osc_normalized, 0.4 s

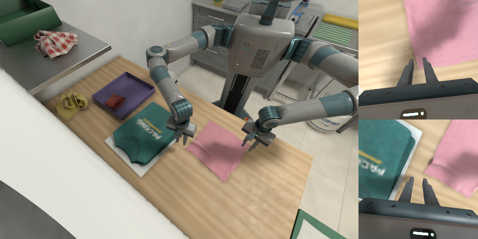R 701 -218 98, 0 -1 -100, 1 100 -1, 28. L 591 106 74, 0 0 -100, -37 -93 0, 28. Base. Camera 1051 -77 839, -52 -22 -82, -38 93 -1

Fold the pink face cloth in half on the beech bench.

[-0.034, 0.260, -0.268, -0.005, 0.005, -0.310, 0.56, -0.121, 0.051, -0.147, -0.002, -0.009, 0.028, 0.56, 0.000, 0.000, 0.000]
